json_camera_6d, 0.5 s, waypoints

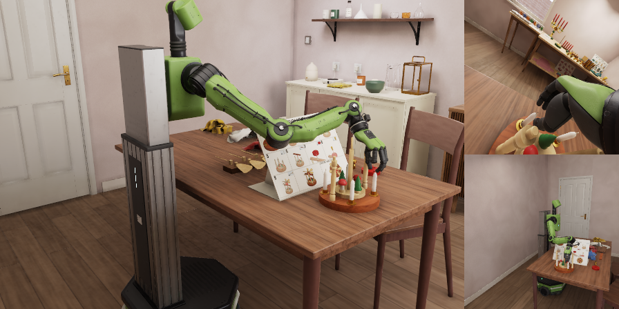R 515 45 1621, 6 97 25, 50 19 -85, 26, tips 15 26 124, 24 68 125, 6 68 126, -10 40 66. Base. Camera 672, -2 -95 -30
{"arm": {"position": [0.515, 0.045, 1.621], "rotation": [0.864, -0.180, 0.471, 0.500, 0.189, -0.845], "gripper": 0.026, "thumb": [0.015, 0.026, 0.124], "index": [0.024, 0.068, 0.125], "middle": [0.006, 0.068, 0.126], "ring": [-0.010, 0.040, 0.066]}, "base": [0.000, 0.000, 0.000]}

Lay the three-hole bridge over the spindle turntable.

{"arm": {"position": [0.532, 0.019, 1.617], "rotation": [0.870, -0.197, 0.452, 0.490, 0.236, -0.839], "gripper": 0.048, "thumb": [0.015, 0.015, 0.124], "index": [0.024, 0.079, 0.125], "middle": [0.006, 0.079, 0.125], "ring": [-0.010, 0.041, 0.066]}, "base": [0.000, 0.000, 0.000]}
